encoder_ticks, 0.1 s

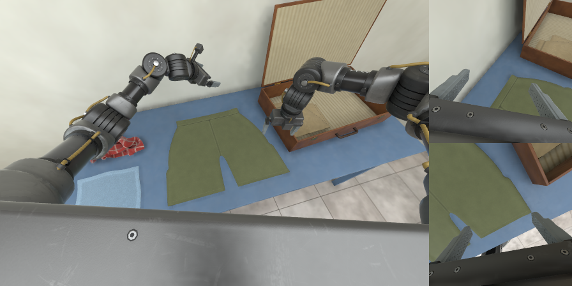R joints 80 30 -104 84 -71 -7 145, 546 -250 236, 0 0 -100, 0 -100 0, 110. L joints 53 13 -41 65 -43 -33 37, 760 61 343, 63 -46 -62, -70 -68 -20, 110. Torso joints 940. Base. Head 3 60. Camera 117 3 859, 50 3 -87, 5 -100 0
2962,2385,869,3008,1241,1973,3695,110,2656,2192,1585,2792,1559,1667,2467,110,940,0,0,2048,2081,2731

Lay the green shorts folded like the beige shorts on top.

2962,2384,869,3008,1242,1973,3695,110,2728,2229,1444,2751,1541,1833,2492,110,941,0,0,2048,2081,2731
